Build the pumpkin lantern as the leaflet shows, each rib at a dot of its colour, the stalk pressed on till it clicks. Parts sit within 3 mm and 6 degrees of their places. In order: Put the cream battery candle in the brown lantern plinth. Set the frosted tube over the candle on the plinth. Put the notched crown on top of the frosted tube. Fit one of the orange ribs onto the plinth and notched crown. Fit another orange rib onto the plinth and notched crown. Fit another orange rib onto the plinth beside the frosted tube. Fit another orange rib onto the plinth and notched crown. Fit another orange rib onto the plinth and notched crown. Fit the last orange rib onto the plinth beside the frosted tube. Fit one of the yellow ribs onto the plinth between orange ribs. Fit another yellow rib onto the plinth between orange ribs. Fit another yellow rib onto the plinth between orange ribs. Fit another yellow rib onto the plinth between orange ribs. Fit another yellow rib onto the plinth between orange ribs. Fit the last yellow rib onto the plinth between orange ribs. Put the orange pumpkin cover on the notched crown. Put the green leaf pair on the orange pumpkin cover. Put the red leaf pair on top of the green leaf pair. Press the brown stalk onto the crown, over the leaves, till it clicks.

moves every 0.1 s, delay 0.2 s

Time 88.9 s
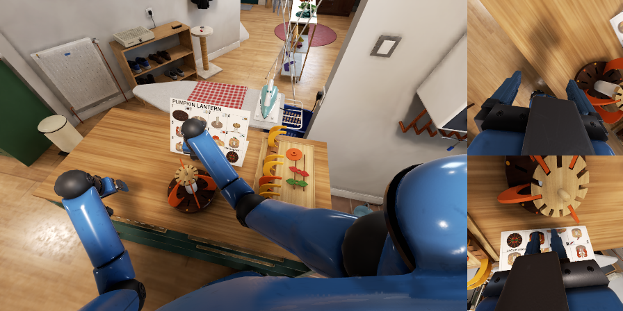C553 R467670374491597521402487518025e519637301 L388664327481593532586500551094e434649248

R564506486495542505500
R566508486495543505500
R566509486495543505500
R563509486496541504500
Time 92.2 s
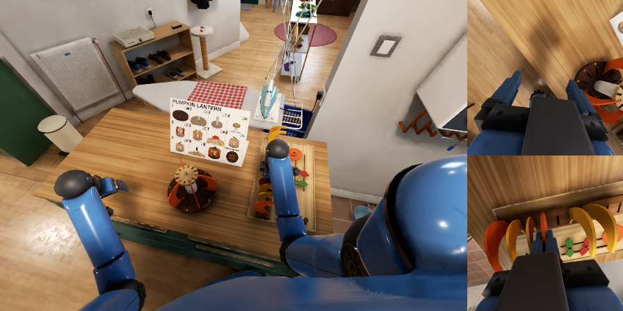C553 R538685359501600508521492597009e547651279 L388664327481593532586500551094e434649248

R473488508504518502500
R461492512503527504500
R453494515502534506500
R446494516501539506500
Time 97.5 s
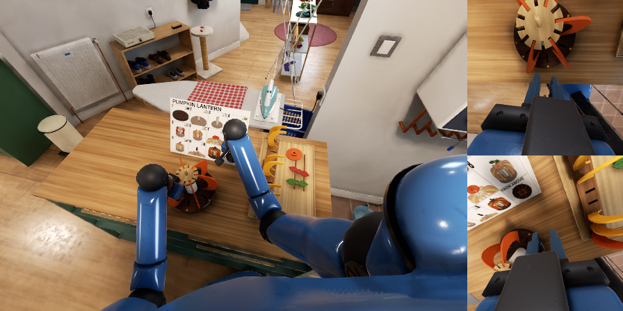C553 R507668368502598522590508456022e538648288 L455669331503597524587509451022e450650247

R558498472504496496500 L567502501498533499500
R557498471504496496500 L567501500498533499500
R556497471503496496500 L566501499497532498500
R553497472502496495500 L564501499497530498500
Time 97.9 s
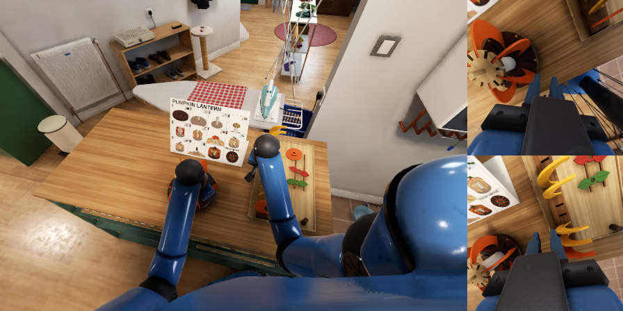C553 R533667357504595530592508463022e548652271 L484670331513598516552507415022e457648255

R549497474502497495500 L562500500498528497500
R546497475502498496500 L558501500498526496500
R541498478501498497500 L551502499498523496500
R535498481501498497500 L545503499498519497500
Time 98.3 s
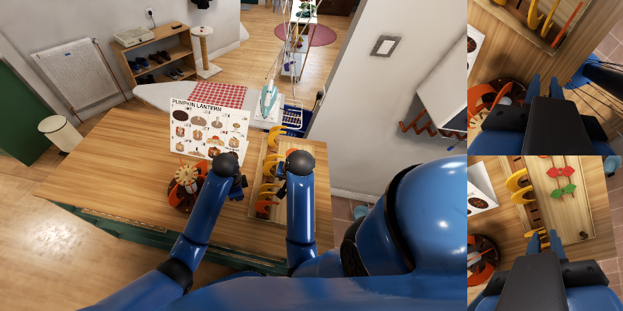C553 R556665345507594534595504468022e549653257 L512670331520598505510503401022e468642264

R528499484501498497500 L537506500498515497500
R521499488500499497500 L527508500499511497500
R511499494 L514510500500506498500
R503499498500500499500 L504512501500502499500
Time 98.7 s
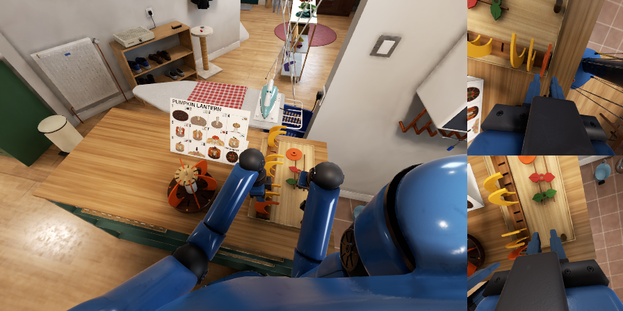C553 R570664338509593536596501471022e547653251 L531673331524597495483500402022e475637269

R500500500 L499511500
L499507500
hold
hold
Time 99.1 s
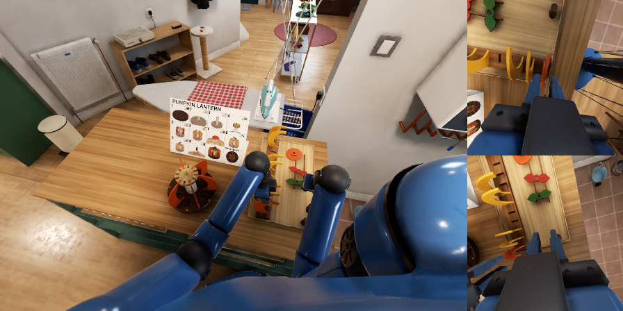C553 R572664337511593536596500472022e547653251 L533678331525597494479500402022e476637269

hold
hold
hold
hold
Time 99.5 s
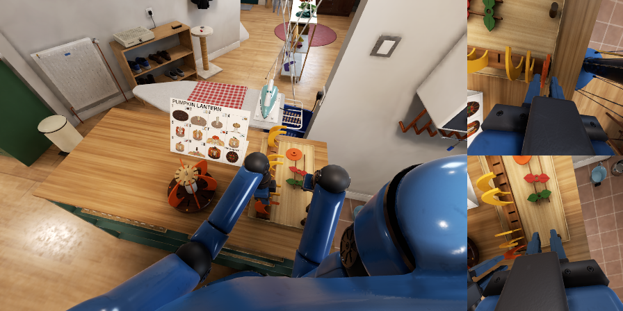C553 R572664337511593536596500471022e547653251 L533678331525597494479500402022e475637269

hold
L500505500
L500513500
L500522499
L500527500
L500527500
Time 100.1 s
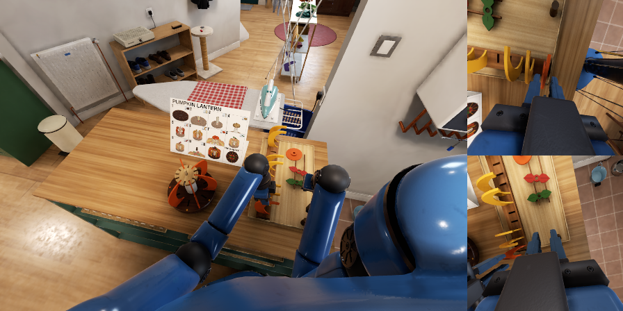C553 R572664337511593536596500471022e547653251 L533682331525597494479500402022e475638268

L500524500
L500517499
L500509500501500500478
L500504500
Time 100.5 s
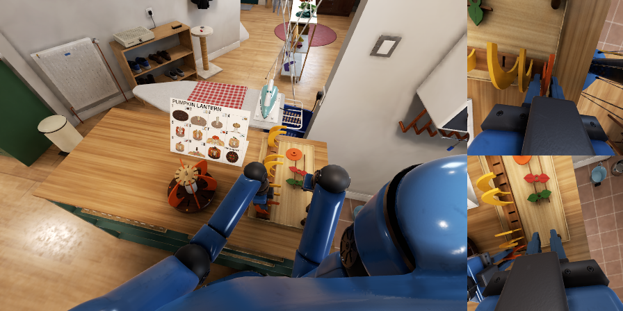C553 R572664337511593536596500471022e547653251 L533693331525597494479500402022e475638267

hold
hold
hold
hold
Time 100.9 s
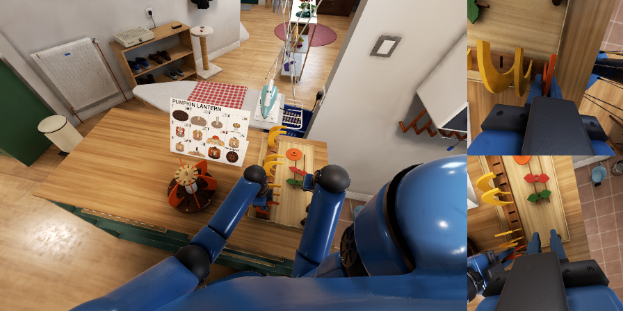C553 R572664337511593536596500471022e547653251 L533695331525597495479500402010e475638267

L500499500
L500496500
L500492500
L500488500
L500485500
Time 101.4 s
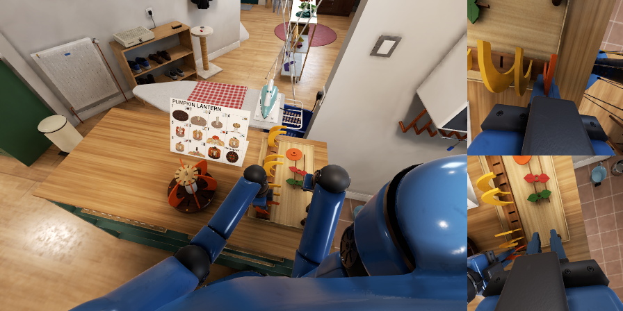C553 R572664337511593536596500471022e547653251 L533694331525597495479500402009e475638267

L499482500
L498479500
L489477505501499500500
L478475511502499500500
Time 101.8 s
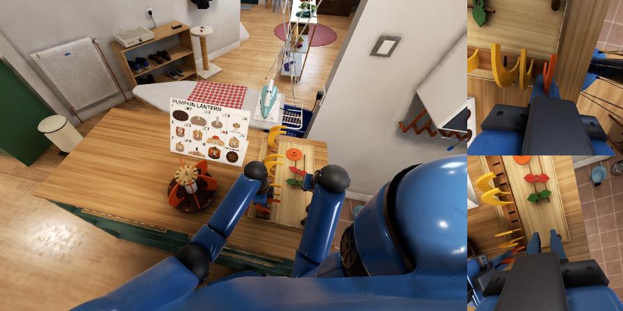C553 R572664337511593536596500471022e547653251 L533687331525597495479501402009e475638267

L467474516503498501500
L460474519505498501500
L454473522506498501500
L449473524506497502500
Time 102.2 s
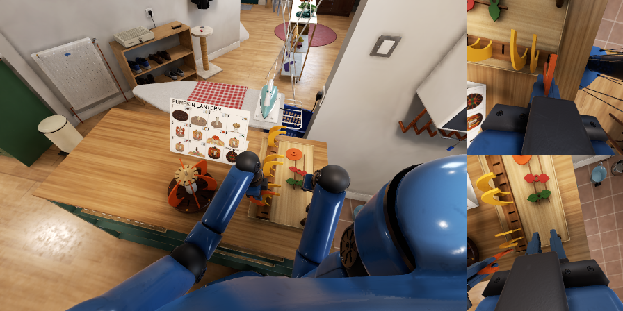C553 R572664337511593536596500471022e547653251 L521676337525597500482505402009e469639268

L446475525507496502500
L444477526507496502500
L443478525507496502500
L442479525507496503500
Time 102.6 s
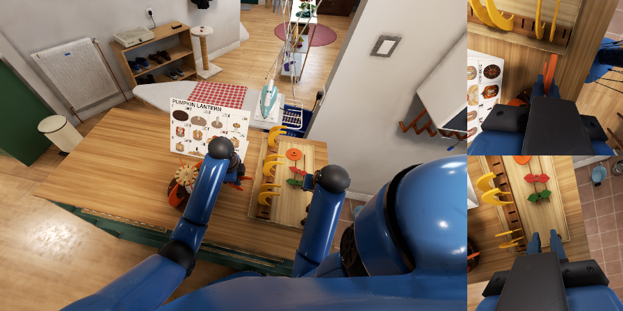C553 R572664337511593536596500471022e547653251 L498664347522597511486514402009e461640271

L441481524506497503500
L440483524506497502500
L440487522504496502500
L440490519502496503500
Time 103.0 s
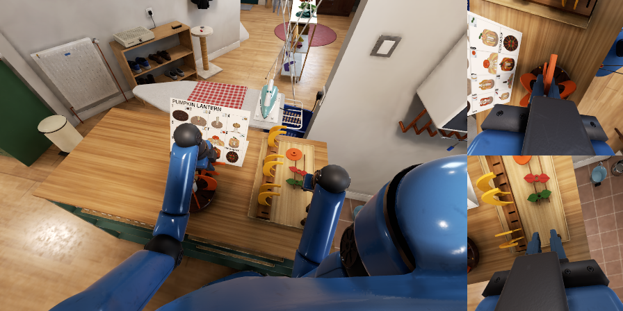C553 R572664337511593536596500471022e547653251 L472655357518596521491523403009e452638276

L443495516501497502500
L447502513500498501500
L453510509497498501500
L460517505495499500500
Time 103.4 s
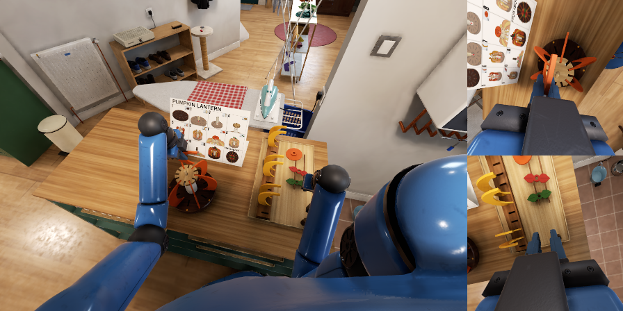C553 R572664337511593536596500471022e547653251 L446652365515596525495526404009e442634281

L471527499493500498500
L479535494491500496500
L487539490490500495500
L494540488490501495500
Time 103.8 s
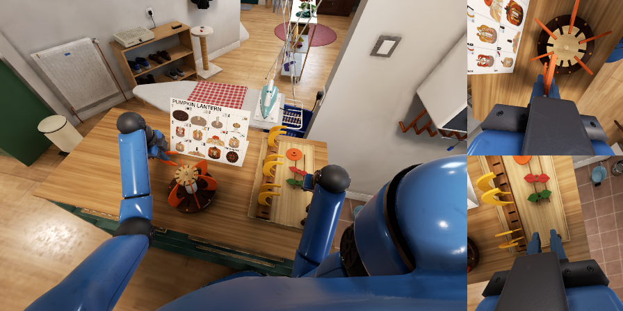C553 R572664337511593536596500471022e547653251 L430662365517597516496517401009e435632283

L498539488491501496500
L500534490492501496500
L501525494
L501516498
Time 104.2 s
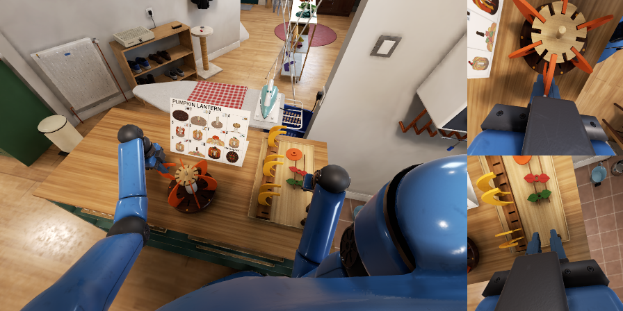C553 R572664337511593536596500471022e547653251 L427680361525597501496502400009e433631283

L500510499500500500500
L500506500
L500503500
hold
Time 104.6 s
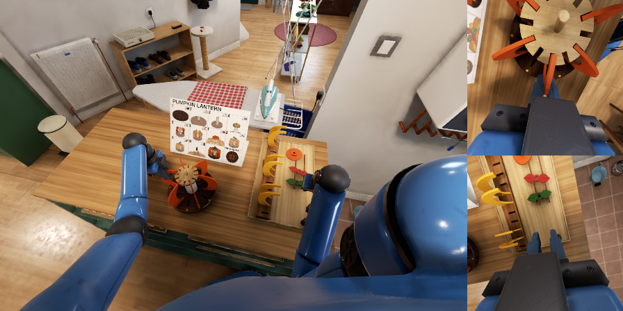C553 R572664337511593536596500471022e547653251 L427687360526596499495500400009e432631283

hold
hold
L500503499
L501506499
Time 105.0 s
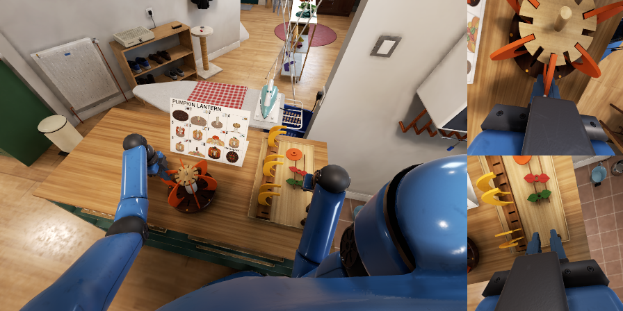C553 R572664337511593536596500471022e547653251 L428687360526596499495500400009e432631283

L501506499
L501506500
L500510500
L500512500
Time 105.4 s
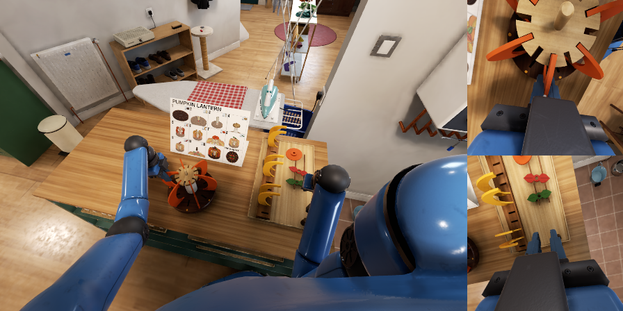C553 R572664337511593536596500471022e547653251 L428690359526596499495500400009e433631283

L500508500
hold
hold
L500502500500500500512
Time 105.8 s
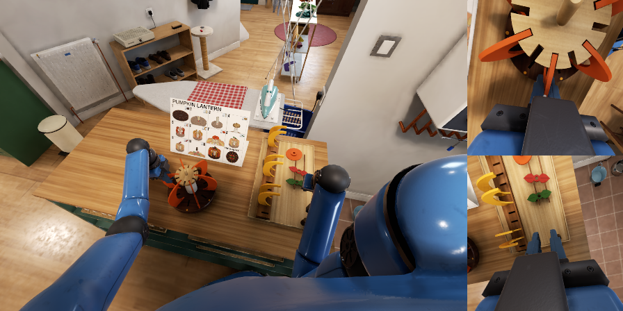C552 R572664337511593536596500471022e547653251 L428693360526597499495500400009e432631283

hold
hold
hold
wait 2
L500496499
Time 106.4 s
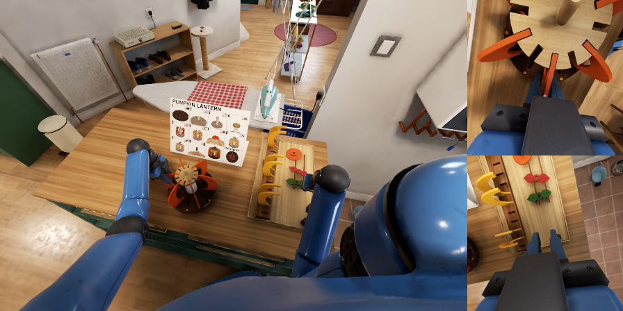C553 R572664337511593536596500471022e547653251 L428694359526597499495500400021e433631283

L500490499
L500485500
L500480500
L500475500
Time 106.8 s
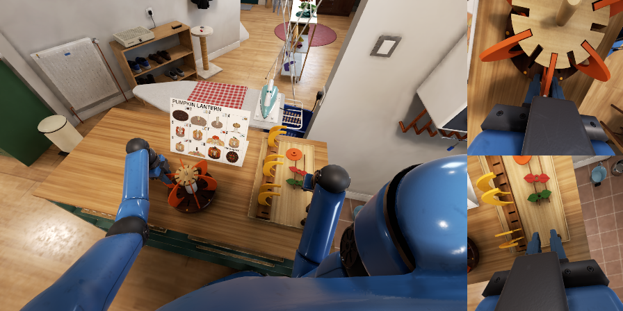C553 R572664337511593536596500471022e547653251 L428691359526597499495500400021e433631283

L500471500
L505471500501500500500
L514472499502500499500
L525475497503501499500
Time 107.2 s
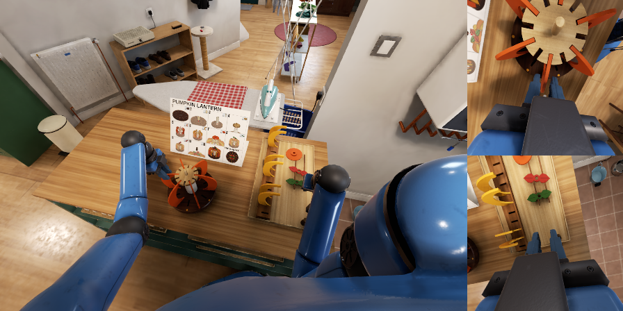C553 R572664337511593536596500471022e547653251 L428679359526597499495501400021e433631283

L534478497504501499500
L541482497505501499500
L547485495505502499500
L553489493503502499500
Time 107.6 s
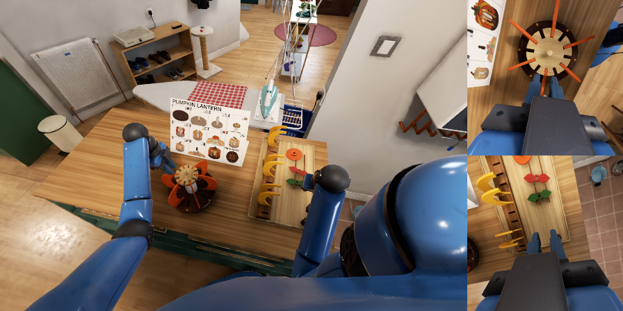C553 R572664337511593536596500471022e547653251 L440669359527596505494507400021e439635280

L557493491502502499500
L560495490501503500500
L563497488500503500500
L564500487499503500500
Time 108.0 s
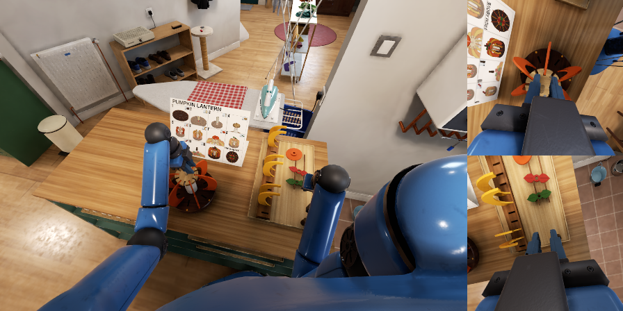C553 R572664337511593536596500471022e547653251 L464665356528596509491511401021e449638276

L564502486498503500500
L562503486497503500500
L561505486497503500500
L559506486497503500500
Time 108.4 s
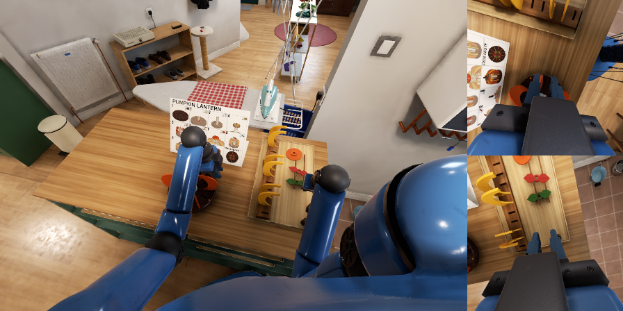C553 R572664337511593536596500471022e547653251 L493665351527596505487509401021e461637275

L556508486496503501500
L551509487497503500500
L545510488497502500500
L537510490498502500500
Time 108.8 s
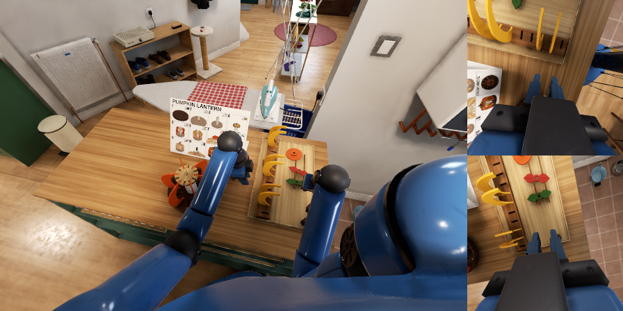C553 R572664337511593536596500471022e547653251 L519668345526597499482504402021e472634276

L529511492499502500500
L519513495499501500500
L508513498
L501511500
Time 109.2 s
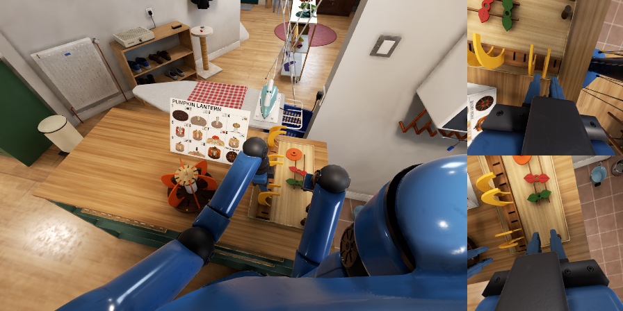C553 R572664337511593536596500471022e547653251 L534673341525597495479500402021e479631277

L499509500
L499505500
hold
hold
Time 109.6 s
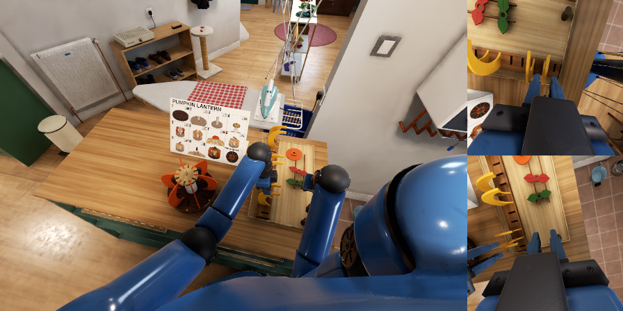C553 R572664337511593536596500471022e547653251 L535678341525597495479500402021e479631276

hold
L500505500
L500512500
L500521500
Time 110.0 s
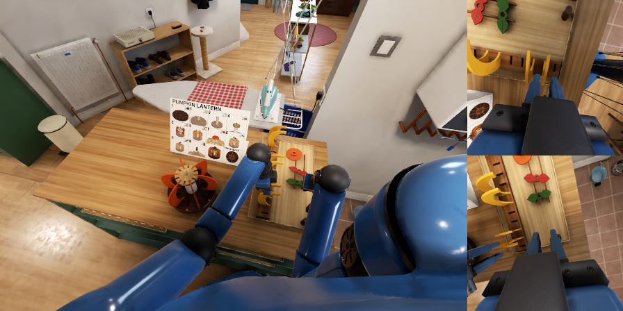C553 R572664337511593536596500471022e547653251 L535679341525597495479500402021e479631276

L500527500
L500527499
L501523499
L501517500
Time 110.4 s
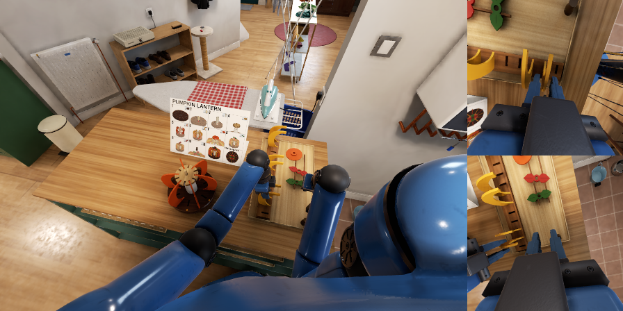C553 R572664337511593536596500471022e547653251 L535690341525597495479500402021e478631276

L500509500500500500478
L499503500
hold
hold
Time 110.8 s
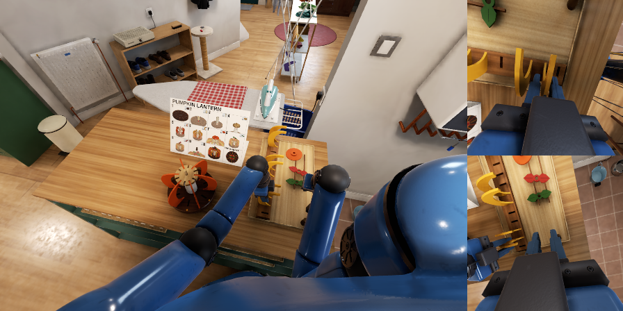C553 R572664337511593536596500471022e547653251 L535695341525597495479500402021e479631276

hold
hold
hold
L500496500
L500493500
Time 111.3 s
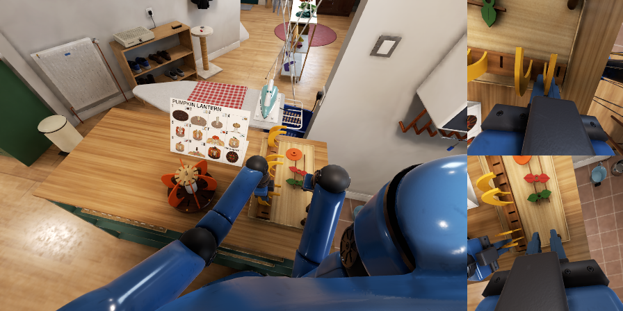C553 R572664337511593536596500471022e547653251 L535695341525597495479500402009e479631276

L500489500
L500485499
L500481499
L498479500
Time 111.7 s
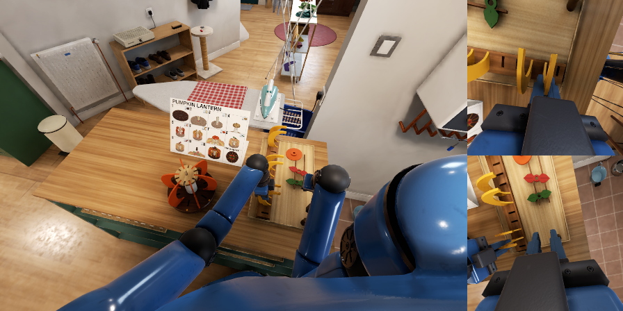C553 R572664337511593536596500471022e547653251 L535691341525597495479500402009e478631276

L486477500502498500500
L472475499504496501500
L460473498505495502500
L451472497506494502500
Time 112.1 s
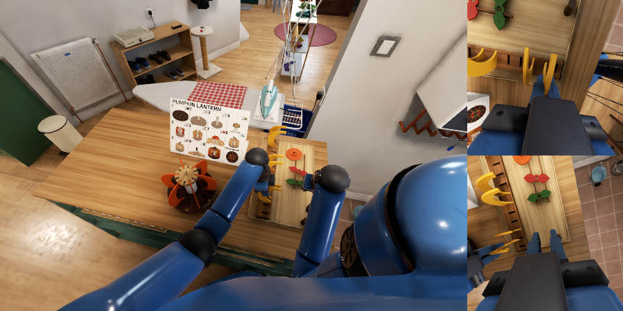C553 R572664337511593536596500471022e547653251 L531681341525597498481503402009e474635273

L444473497508492503500
L441473498509491503500
L439475499509490503500
L437477499510489503500
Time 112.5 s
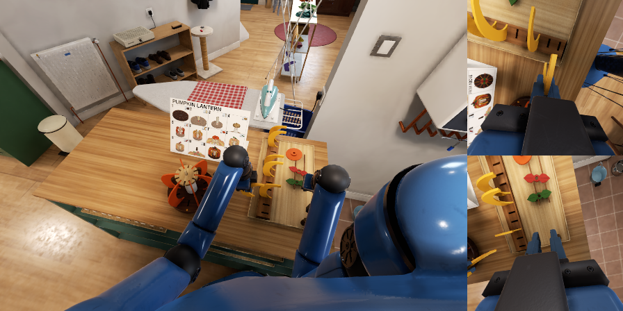C553 R572664337511593536596500471022e547653251 L509669340521597511492513401009e464643264

L436479499510489503500
L435480499509489503500
L434483500508488502500
L433486501507488501500
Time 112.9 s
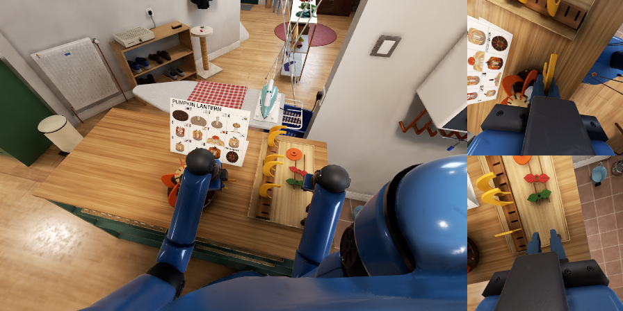C553 R572664337511593536596500471022e547653251 L481659338515595528507528404009e455647256

L434490502505489501500
L437495503502489500500
L442504505498489499500
L449513507495490497500
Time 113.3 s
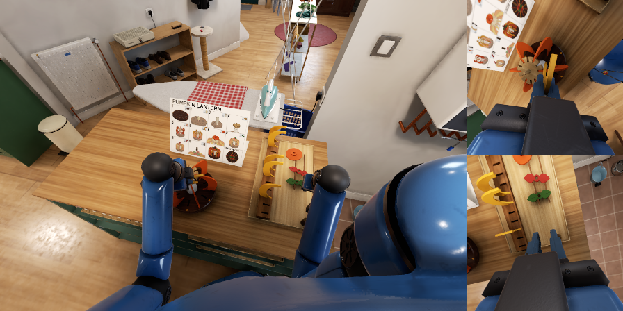C552 R572664337511593536596500471022e547653251 L453653338508592539522536410009e447649253

L460524510492492495500
L472534512489493493500
L484540514487494492500
L493542515487495491500
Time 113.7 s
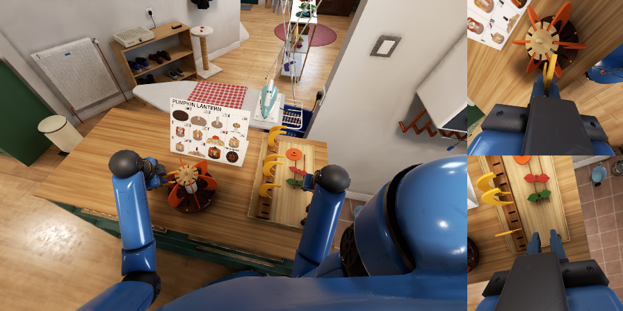C552 R572664337511593536596500471022e547653251 L432661341510595531537525411009e440647258

L500541514489496491500
L503536511491497493500
L502526506
L501517502499500499500
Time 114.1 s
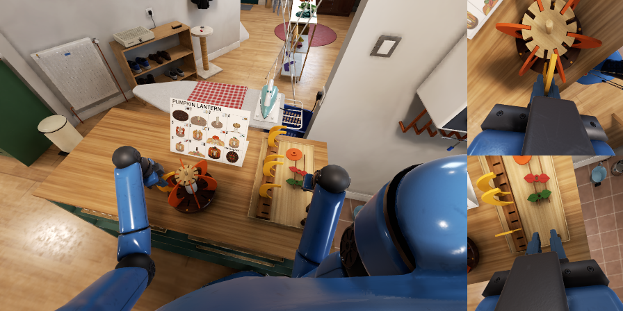C553 R572664337511593536596500471022e547653251 L430680347521597514545503411009e437643265

L501511499
L500506499
L500503500
hold
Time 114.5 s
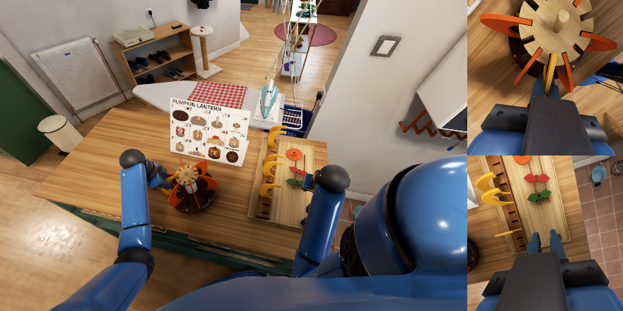C553 R572664337511593536596500471022e547653251 L430687348523597511545499411009e437643266

hold
hold
L500502501501499500500
L501504501
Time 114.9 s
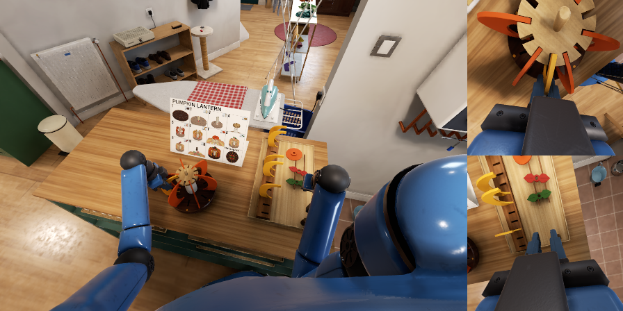C553 R572664337511593536596500471022e547653251 L430688348523597511546499411009e437643265

L501505500
L501506499
L500510499
L500513500
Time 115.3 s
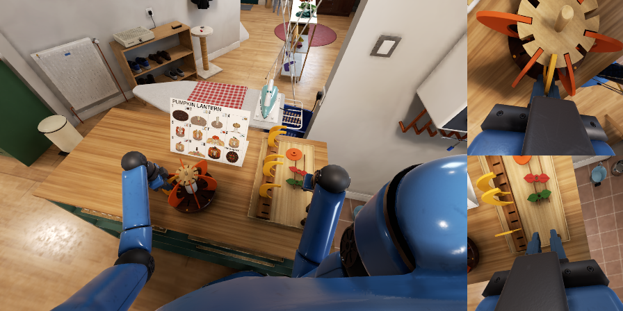C552 R572664337511593536596500471022e547653251 L430689349523597512546500411009e437644265

L500514499
hold
hold
hold
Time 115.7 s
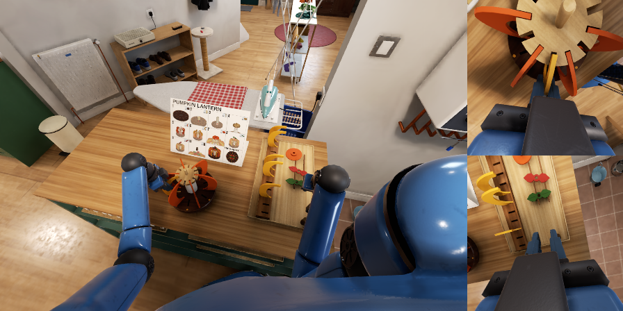C552 R572664338511593536596500471022e547653253 L430690350523596514546501411009e437644266

L502505500500500500500
L501498499
L502494501
L503491501499500500500
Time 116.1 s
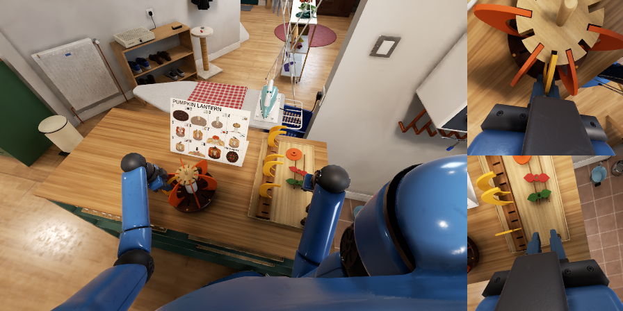C552 R572664337511593536596500471022e547653252 L430690349523596514546501411009e437644264

L502493500
hold
hold
hold
